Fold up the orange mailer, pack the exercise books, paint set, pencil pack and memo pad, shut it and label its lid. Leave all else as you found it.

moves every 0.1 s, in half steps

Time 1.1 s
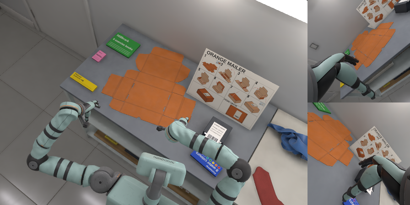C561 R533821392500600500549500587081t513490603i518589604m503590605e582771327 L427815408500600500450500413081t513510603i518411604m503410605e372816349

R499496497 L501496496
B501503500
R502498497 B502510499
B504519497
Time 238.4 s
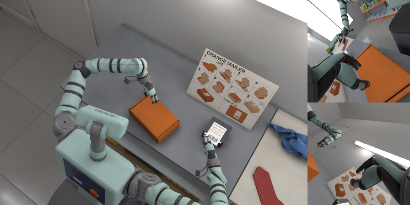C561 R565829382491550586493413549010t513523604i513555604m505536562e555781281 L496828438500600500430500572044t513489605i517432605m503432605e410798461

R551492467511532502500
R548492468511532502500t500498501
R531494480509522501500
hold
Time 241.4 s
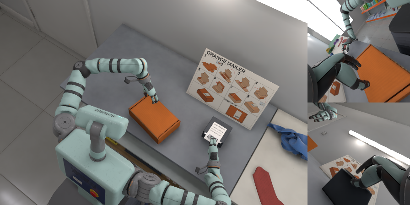C561 R576850390508544590504410544008t513525605i513555605m505536563e565798292 L496828438500600500430500572044t513489605i517432605m503432605e410798461

Rt500505500i501495500
Rt500505500i501495500
Rt500505500i501495500
Rt500505500i501495500
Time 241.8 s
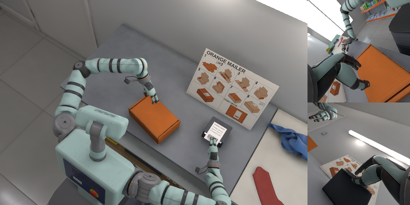C561 R576850390508544590504410544000t513531605i514549605m505536563e565798292 L496828438500600500430500572044t513489605i517432605m503432605e410798461

Rt500505500i500495500
Rt500505500i500495500
Rt500502499i500497499
Rt500506498i501494498m500500498
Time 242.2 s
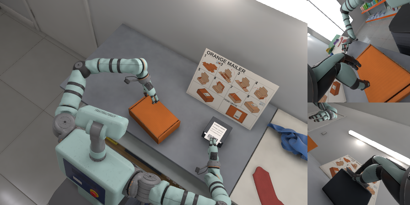C561 R576850390508544590504410544000t513534605i514546606m505536563e565798292 L496828438500600500430500572044t513489605i517432605m503432605e410798461

R498496499t501508496i502491496m500500497
Rt501510496i501494497
Ri501495497m500500497
Rt500509497i501495497m500500497
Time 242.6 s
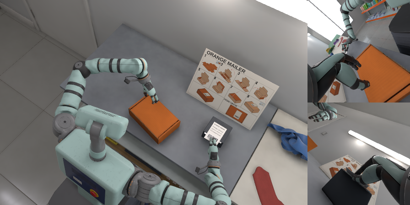C561 R576850390508544590504410544000t513534604i514543605m505536559e565798292 L496828438500600500430500572044t513489605i517432605m503432605e410798461

Ri501495497
Ri501495497m500500497
R497494498
R497486498
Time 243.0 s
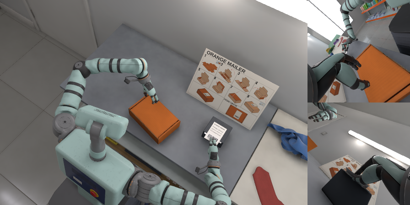C561 R576849390508544590504410544000t513534605i514543605m505536556e565798292 L496828438500600500430500572044t513489605i517432605m503432605e410798461

R497480498i501496497m500500498
R497478498
R497476498
R497476498i501494497m500501498
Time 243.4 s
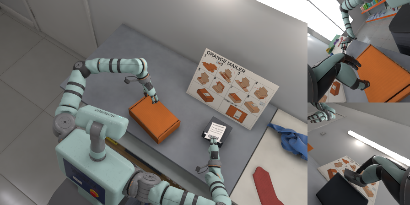C561 R576845389508544590504410544000t513537604i514545605m505537554e564795291 L496828438500600500430500572044t513489605i517432605m503432605e410798461

R497474501
R497464501
R497456498503498499500
R497454493506498499500
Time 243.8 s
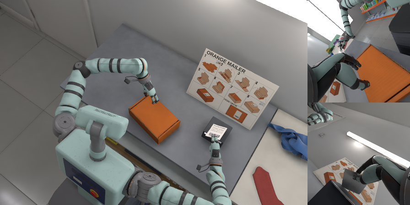C561 R576837389507543590503410543000t513537604i514545605m505538553e562791288 L496828438500600500430500572044t513489605i517432605m503432605e410798461

R497454491507500500500
R496456488508500498500
R496456488511500498500
R496456488510500499500
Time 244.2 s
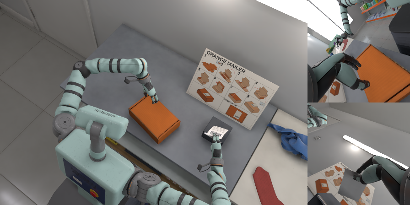C561 R575828387508537593503407537000t513537604i514545605m505538553e560787285 L496828438500600500430500572044t513489605i517432605m503432605e410798461

R497464491508500498500t501505498i501492497
R496480495
hold
hold
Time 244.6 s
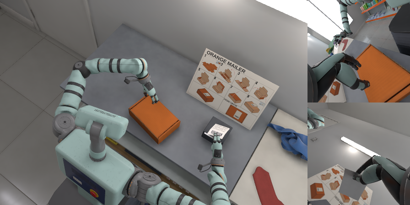C561 R575825386508534594502406534000t513536604i514545605m505538553e558785283 L496828438500600500430500572044t513489605i517432605m503432605e410798461

hold
B498506495
B493518485
B489531473
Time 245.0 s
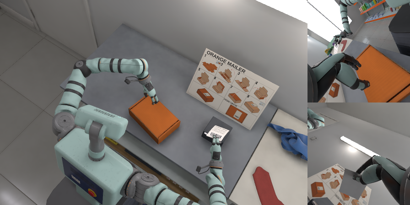C561 R573826382511534593504406534000t513536604i514545605m505538553e553785281 L496829437499600500433499574044t513489605i517432605m503432605e409798462

B486542464
B483550458
R494496501500500500500 B482552456
B483549458
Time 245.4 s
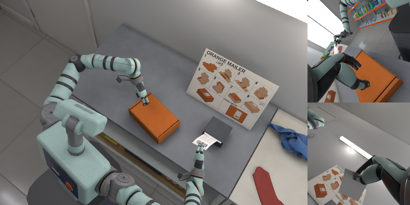C561 R554824371523534591507406533000t513536604i514545605m505538553e525785273 L484828436500600500443500582044t513489605i517432605m503432605e404798470

B486542464
B490530474
B494517486
hold
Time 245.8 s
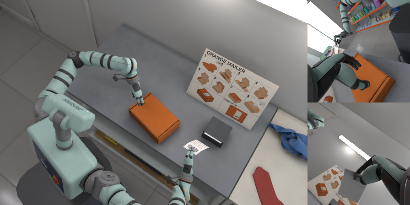C561 R545824367529534589510406533000t513536604i514545605m505538553e506785270 L480828436500600500448500586044t513489605i517432605m503432605e402798476

hold
hold
hold
hold
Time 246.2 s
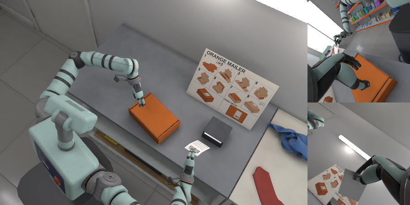C561 R546825366529534590510406533000t513536604i514545605m505537553e506785270 L481828435500600500448500586044t513489605i517432605m503432605e402798476

hold
hold
hold
R470500533506502502500 L523498501500494500500
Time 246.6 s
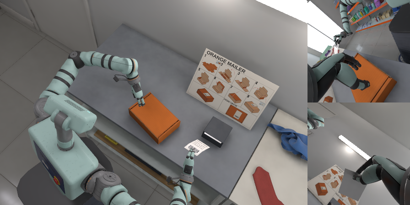C561 R545825367529534590510406532000t513536604i514545605m505537553e506785270 L481828435500600500448500585044t513489605i517432605m503432605e402798476

R441502569512504503500 L548496504500488500500
R434504581515504503500 L556498506500486500500
R434504581515504503500 L556498506501484498500
R430504578514504505500 L555496504501484498500
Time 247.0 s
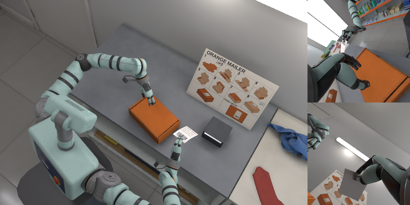C561 R531826385531524592514403521000t513536604i514545605m505537553e515795278 L494828436499600500439500579044t513489605i517432605m503432605e411797472

R428504575515504503500 L555496504501484498500
R426508573515504503500t502505499e541580578 L555496504501484498500
R426514571515502503500e531586586 L553496504501486498500
R423516568515502503500e517596589 L532498502
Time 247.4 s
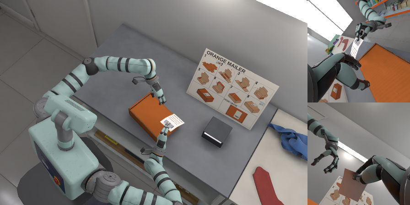C561 R515829402533514593518402508000t513536604i514545605m505537553e523813295 L506828437499600500431499572044t513489605i517432605m503432605e420796465

R420518565514504505500e503602592 L507496500499496497500
R419520563512504503500 L497496501
R422518558513504502500 L497496501501500498500
R453510534509502501500
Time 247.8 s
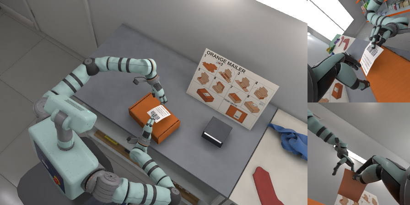C561 R499833415536505593521402498000t513536604i514545605m505537553e521836314 L507828437500600500430500572044t513489605i517432605m503432605e421796465

R484502509
L497496498
hold
R498500499 L499500497
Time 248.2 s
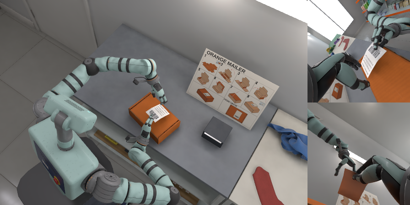C561 R499833415536505593520402497000t513536604i514545605m505537553e520839316 L507828437500600500430500572044t513489605i517432605m503432605e421796465

R497520501 L510516485
R497538501 L522532471
R498532499 L526538465
R499518497 L523538465
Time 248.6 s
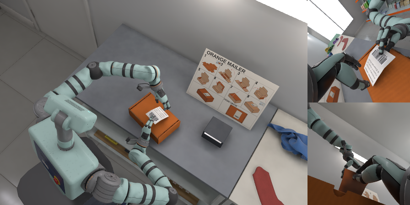C561 R499840415536505593520402497000t513536604i514545605m505537553e518842316 L512836431499600500430500572044t513489605i517432605m503432605e426800461

R498512499 L511536476
R496510499 L499536490
L494534498
R497498501 L493532500
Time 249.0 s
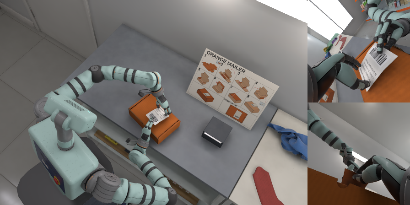C561 R498842415536505593521402497000t513536604i514545605m505537553e518843316 L513845429500600500430500572044t513489605i517432605m503432605e427805460

L494524498
L495516497
L497512498
L497512498
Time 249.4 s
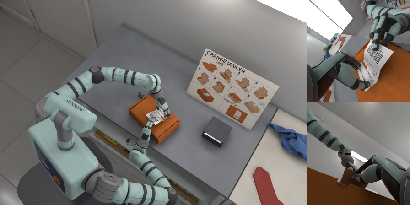C561 R498842415536505593520402497000t513536604i514545605m505537553e518843316 L513848429500600500430500572045t513490605i517432605m503433605e426808460

L496510499
Rt501507498i501493498 Lt500499500
hold
hold
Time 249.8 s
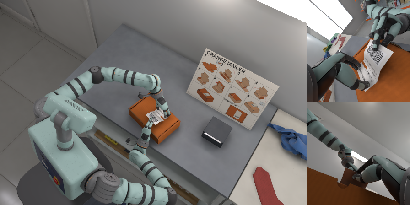C561 R498842415536505593520402498000t513536604i514545605m505537553e518843316 L513848429500600500430500572045t512490604i517432605m503433605e427808460

Rt501505498i501494498 Lm500499501
Rt500501499i500498499 Li501501500
Rt500499500i500501500 Lt501498500m501499501
Rt500499500
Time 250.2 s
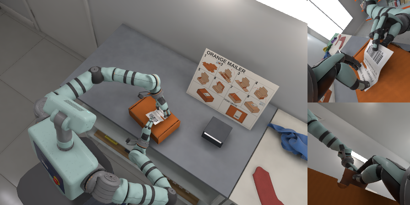C561 R498842415536505593520402497000t513535604i514546605m505537553e518843316 L513848429500600500430500572045t512490604i518432605m503433605e427808460

Rt500498500i500502500
Rt500497500i500503500 L496510499
Rt500492500i499506500m500500501 Lm500499502e500502500
Rt500489500i499506500m500500502 Lt501498500
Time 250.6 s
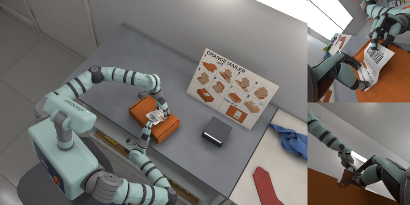C561 R498842415536505593520402497000t513531604i513550605m506537553e518843316 L513848429501600500430500572044t512490604i518433605m503433605e426807460

Rt500489500m500499506
Rt500491500m500499504
Ri500501500m500500506 Li499500500
Ri500501500m500500504 Lm501498502
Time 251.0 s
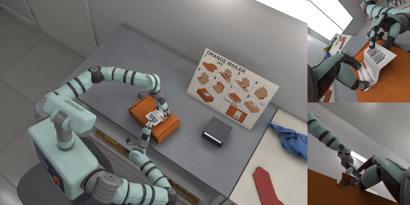C561 R498842415536505593520402498009t512523604i513553605m506537559e518843316 L513848428501600500430501572044t512489604i518433605m503433605e426807460

Rm500500504 Lt502497500
hold
Rt501498500 Lm501498501
Rt501498501
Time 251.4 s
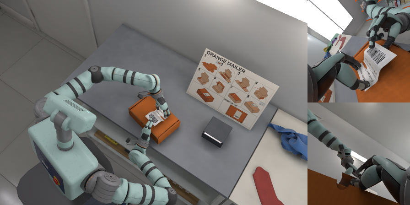C561 R498842415536505593520402498009t512523604i513554605m506536562e518843316 L513848429501600500430501572044t513489604i517433605m504433605e426807460

Rt501499501
R495500497e501498503
R490500493e499500502
R488498492t501500500
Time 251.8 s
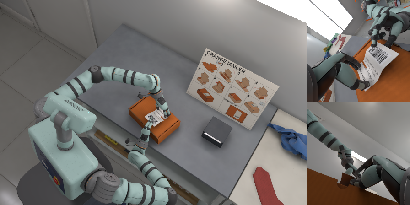C561 R497842414536505593520402498010t512522605i513554605m506536562e518843316 L513848429501600500430501572044t513489604i517433605m504432605e426807460

R490496491t501501500 Lm500498502
R490496491
R488496489t501504500
R490498491
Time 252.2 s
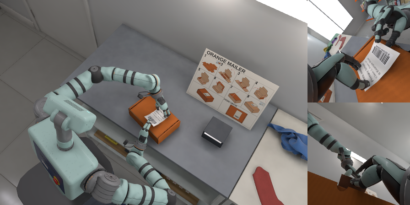C561 R495842412536505593520402498009t513524605i513554605m506536562e517844314 L512848428501600500430501572043t513488604i517433605m503433605e426807460

R488498492t500502500
R488498492
R490498491 Lm500497502
R490498491
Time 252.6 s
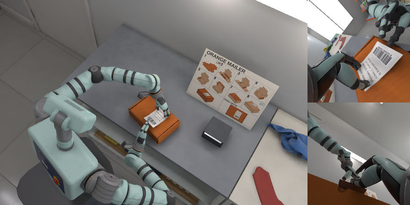C561 R493842410536505593520402498008t513525605i513554605m506536562e516846313 L512848428501600500430501572043t513488604i517433605m503433605e426807460

R490498491
R486498488 Lt500499501
R483498486
R487498491 Lt500499500
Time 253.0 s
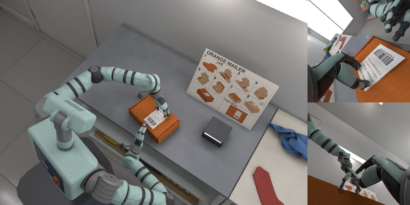C561 R490842407536505593520402498008t513525605i513554605m506536562e515847311 L512848428501600500430501572043t513488605i517433605m503433606e426807460

hold
R500498500
Lt500500499m501496501
Lt499500500
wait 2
R500500500
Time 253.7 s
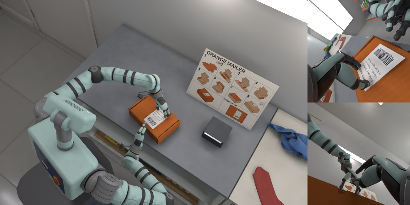C561 R489842407536505593520402497008t513525605i513554605m506536562e515847311 L512848429501600500430501571043t513488604i517433605m504432605e426807460

Lt499501500
hold
R499498502
hold
R508494484t500495500i500505500 L496510499
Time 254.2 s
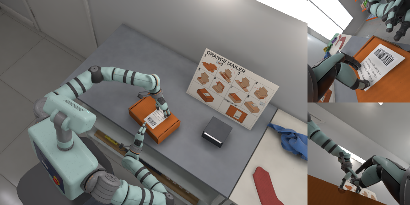C561 R490842407536505593520402497008t513525605i513554605m506536562e515848311 L512848429501600500430501571043t513488604i517433605m504432605e426807460

R524484454t500489500i500511500e517462456 L493506496m500496502
R538478436t500484500i500515500e522442438 L483506486t499502500
R546474435t500482499i500517500e518432435 L469506474
R549470439e514424437 L459506465
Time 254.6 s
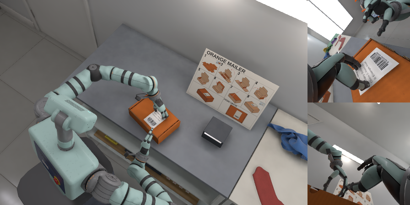C561 R499838393536506593521402498033t513508605i513571606m506536562e519836298 L509848425501600500430501571045t512489604i517433605m503431606e424807463

R554466445 L455508463
R558466450t500497500 L456508465t501500500m502498501
R560466451 L457508464t501499500m502499501
R546472464 L457508471m502500501
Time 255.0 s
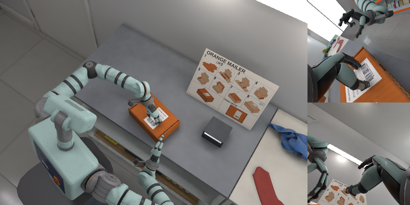C561 R512831382535505593520402498040t513503604i513575605m506536562e519817285 L500848417502600500430501571046t513489604i517433605m503430606e419806467

R520486485 L455508481m501501501
R502496497 L458506501
L473506525m501502500
L493506539m501504500
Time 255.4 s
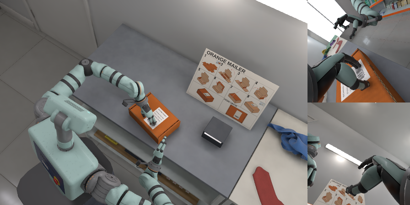C561 R513830381536505593520402498040t513503604i513575605m506536562e518814283 L494848419501600499430501572046t513489604i517433605m505427606e414805470

L516506540m500507500
L531504540m499506500
L538504537m499504500
L538504537m499502500
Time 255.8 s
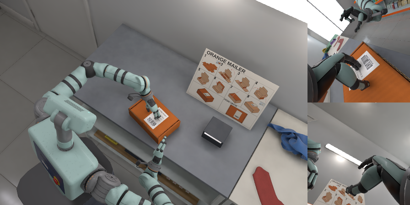C561 R513830381536505593520402497040t513503604i513575605m506536562e518814283 L501848427500600499431501572042t513489604i517433605m505435604e416807469

L536502536m499500501
L536502539m499498501
L538502540
L529502529i500499500m499498500
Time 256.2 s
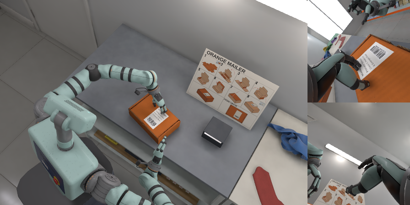C561 R513830381536505593520402497040t513503604i513575605m506536562e518814283 L509848434500600499431501572042t513489604i518433605m504435605e422808464

L512504515m499497501
L501504506m499496501
hold
Lm499496501
L488484507t499506500i499494500m499491501e494484506
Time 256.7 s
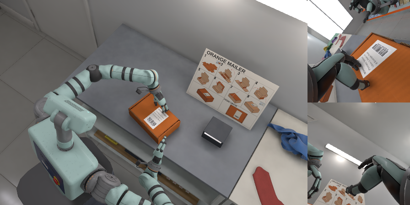C561 R513830381536505593520402497040t513503604i513575605m506536562e518814283 L510848435500600499430501572043t513489604i518432605m503434605e423808463

L471448514t499514500i499487500m499483500
R497496501 L449426521t500511500i500490500m500488500
L429430527i500495500m501495500
L417438531m501501500
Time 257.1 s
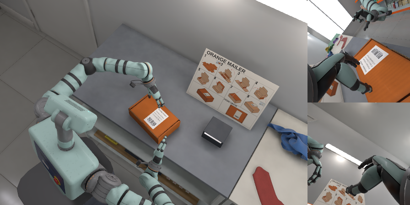C561 R513830381536505593520402497040t513503604i513575605m506536562e518814283 L500836440501600500430500572067t513500604i518421605m503419606e414800470

L416442532
L416444532
L417444531
L436456524
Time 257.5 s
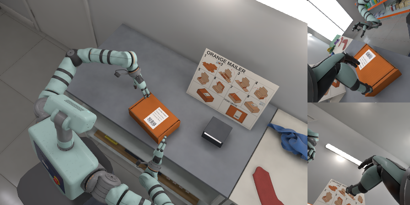C561 R513830381536505593520402498040t513503604i513575605m506536562e518814283 L482824447501600500430500571067t513500604i518421605m504421605e397794478

L468478512
hold
hold
hold
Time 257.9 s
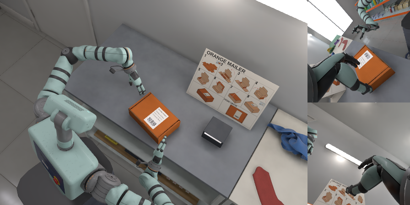C561 R513830381536505593520402498040t513503604i513575605m506536562e518814283 L478821449500600500430500572067t513500604i518421605m504421605e394793478

L497496498
hold
hold
hold
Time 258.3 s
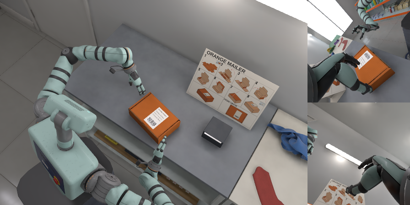C561 R513830381536505593520402498040t513503604i513575605m506536562e518814283 L478821448500600500430500572067t513500604i518421605m504421605e394793478

hold
hold
hold
hold
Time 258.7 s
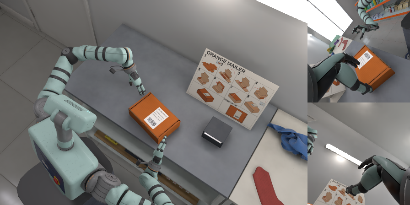C561 R513830381536505593520402498040t513503604i513575605m506536562e518814283 L478821448500600500430500572067t513500604i518421605m504421605e394793478

hold
hold
hold
hold
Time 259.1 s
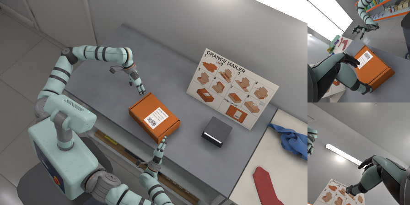C561 R513830381536505593520402498040t513503604i513575605m506536562e518814283 L478821448500600500430500572067t513500604i518421605m504421605e394793478

done
